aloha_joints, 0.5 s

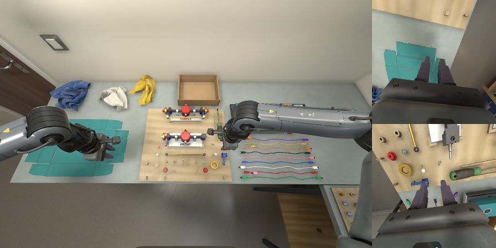R joints 93 39 -115 114 -68 -7 -106, 404 -188 107, 0 0 -100, 100 -1 0, 34. L joints 104 70 -115 129 -77 -4 -123, 348 331 172, 0 -1 -100, -100 1 0, 23. Torso joints 679. Base. Head 0 66. Camera 219 0 769, 41 0 -91, 0 -100 0
[1.807, 1.218, -2.011, 2.247, -1.347, -0.066, -2.143, 0.25, 1.627, 0.679, -2.013, 1.998, -1.179, -0.125, -1.847, 0.36, 0.679, 0.000, 0.000, 0.000, -0.002, 1.152]

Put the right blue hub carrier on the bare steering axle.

[1.809, 1.217, -2.010, 2.248, -1.350, -0.064, -2.141, 0.25, 1.601, 0.799, -2.096, 2.081, -1.115, -0.211, -1.915, 0.36, 0.678, 0.000, 0.000, 0.000, -0.003, 1.152]
